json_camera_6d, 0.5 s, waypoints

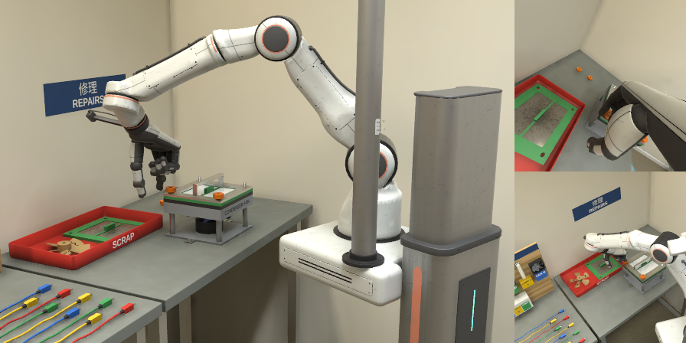R -290 42 1826, 0 97 23, 45 -20 87, 37, tips 21 26 176, 21 107 178, 9 62 105, -14 57 94, -30 55 85. Base. Camera 605, 0 -97 -23
{"arm": {"position": [-0.290, 0.042, 1.826], "rotation": [-0.892, -0.105, 0.440, 0.453, -0.202, 0.868], "gripper": 0.037, "thumb": [0.021, 0.026, 0.176], "index": [0.021, 0.107, 0.178], "middle": [0.009, 0.062, 0.105], "ring": [-0.014, 0.057, 0.094], "little": [-0.030, 0.055, 0.085]}, "base": [0.000, 0.000, 0.000]}

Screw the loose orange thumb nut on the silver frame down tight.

{"arm": {"position": [-0.242, 0.035, 1.862], "rotation": [-0.955, -0.072, 0.288, 0.297, -0.217, 0.930], "gripper": 0.037, "thumb": [0.021, 0.026, 0.176], "index": [0.021, 0.107, 0.178], "middle": [0.009, 0.062, 0.106], "ring": [-0.014, 0.057, 0.094], "little": [-0.031, 0.056, 0.084]}, "base": [0.000, 0.000, 0.000]}
